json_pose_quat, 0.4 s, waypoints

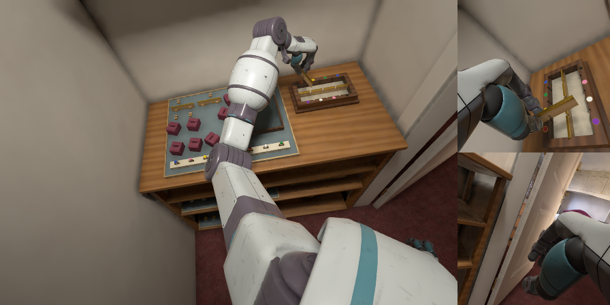R 428 -70 623, 56 12 -82, 83 -17 53, 30, tips 21 33 154, 30 83 155, 6 83 154. L 817 497 949, 15 3 -99, -82 57 -10, 0, tips 22 -46 153, 32 -65 155, 5 -68 154. Base. Camera 61 249 1604, 38 40 -83, 51 -84 -18
{"right": {"position": [0.428, -0.070, 0.623], "rotation": [0.142, 0.719, 0.628, 0.262], "gripper": 0.030, "thumb": [0.021, 0.033, 0.154], "index": [0.030, 0.083, 0.155], "middle": [0.006, 0.083, 0.154]}, "left": {"position": [0.817, 0.497, 0.949], "rotation": [0.072, -0.464, 0.883, -0.021], "gripper": 0.000, "thumb": [0.022, -0.046, 0.153], "index": [0.032, -0.065, 0.155], "middle": [0.005, -0.068, 0.154]}, "base": [0.000, 0.000, 0.000]}

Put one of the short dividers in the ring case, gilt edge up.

{"right": {"rotation": [0.142, 0.719, 0.628, 0.263]}, "left": {"position": [0.875, 0.420, 0.912], "rotation": [0.072, -0.355, 0.932, -0.030], "thumb": [0.024, -0.070, 0.144], "index": [0.029, -0.048, 0.148], "middle": [0.006, -0.062, 0.151]}}
